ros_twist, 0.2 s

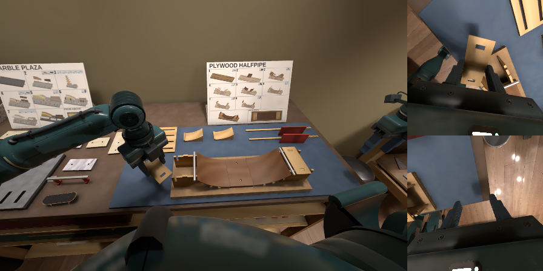R 258 -629 1013, -2 -1 -100, -20 -98 1, 60. L 395 56 991, 1 -3 -100, 54 -84 3, 47. Base. Head -15 45. Camera 108 -22 1378, 68 -19 -71, -26 -96 0

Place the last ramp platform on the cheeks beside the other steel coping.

right_twist: {linear: {x: 0.000, y: 0.000, z: 0.000}, angular: {x: 0.00, y: 0.00, z: 0.00}}
right_gripper: {position: 0.060}
left_twist: {linear: {x: -0.002, y: -0.128, z: 0.016}, angular: {x: -0.07, y: -0.02, z: -1.14}}
left_gripper: {position: 0.041}
cmd_vel: {linear: {x: 0.000, y: 0.000}, angular: {z: 0.00}}
head: {pan: 0.00, tilt: 0.00}
